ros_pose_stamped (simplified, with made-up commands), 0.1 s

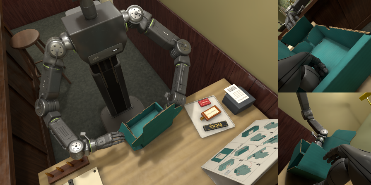R 481 -148 943, 0 60 -80, 18 79 59, 61, tips 13 3 105, 18 77 106, 3 77 105, -10 78 102, -23 79 90. L 487 104 865, 0 0 -100, -2 100 0, 25, tips 12 -20 104, 17 -59 105, 3 -58 105, -10 -59 102, -23 -61 92. Base. Camera 887 -135 1818, -55 20 -81, 47 88 -10
right_pose: {position: {x: 0.4814, y: -0.1480, z: 0.9433}, orientation: {x: -0.087, y: -0.945, z: -0.315, w: 0.031}}
right_gripper: {position: 0.0611}
right_thumb: {thumb_x: 0.0126, thumb_y: 0.0032, thumb_z: 0.1049}
right_index: {index_x: 0.0178, index_y: 0.0766, index_z: 0.1056}
right_middle: {middle_x: 0.0030, middle_y: 0.0774, middle_z: 0.1054}
right_ring: {ring_x: -0.0103, ring_y: 0.0777, ring_z: 0.1020}
right_little: {little_x: -0.0228, little_y: 0.0787, little_z: 0.0903}
left_pose: {position: {x: 0.4866, y: 0.1045, z: 0.8650}, orientation: {x: 0.010, y: -1.000, z: 0.001, w: 0.001}}
left_gripper: {position: 0.0255}
left_thumb: {thumb_x: 0.0124, thumb_y: -0.0203, thumb_z: 0.1042}
left_index: {index_x: 0.0168, index_y: -0.0586, index_z: 0.1053}
left_middle: {middle_x: 0.0035, middle_y: -0.0581, middle_z: 0.1052}
left_ring: {ring_x: -0.0100, ring_y: -0.0587, ring_z: 0.1017}
left_little: {little_x: -0.0226, little_y: -0.0612, little_z: 0.0915}
base: {forward: 0.0000, left: 0.0000, turn_left: 0.000}

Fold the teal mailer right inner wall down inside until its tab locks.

right_pose: {position: {x: 0.4870, y: -0.1344, z: 0.9387}, orientation: {x: -0.028, y: -0.945, z: -0.326, w: -0.008}}
right_gripper: {position: 0.0634}
right_thumb: {thumb_x: 0.0128, thumb_y: 0.0018, thumb_z: 0.1049}
right_index: {index_x: 0.0177, index_y: 0.0776, index_z: 0.1053}
right_middle: {middle_x: 0.0030, middle_y: 0.0777, middle_z: 0.1054}
right_ring: {ring_x: -0.0102, ring_y: 0.0779, ring_z: 0.1021}
right_little: {little_x: -0.0230, little_y: 0.0781, little_z: 0.0902}
left_pose: {position: {x: 0.4873, y: 0.1068, z: 0.8607}, orientation: {x: 0.010, y: -1.000, z: -0.003, w: 0.001}}
left_gripper: {position: 0.0241}
left_thumb: {thumb_x: 0.0119, thumb_y: -0.0203, thumb_z: 0.1050}
left_index: {index_x: 0.0167, index_y: -0.0547, index_z: 0.1048}
left_middle: {middle_x: 0.0034, middle_y: -0.0586, middle_z: 0.1056}
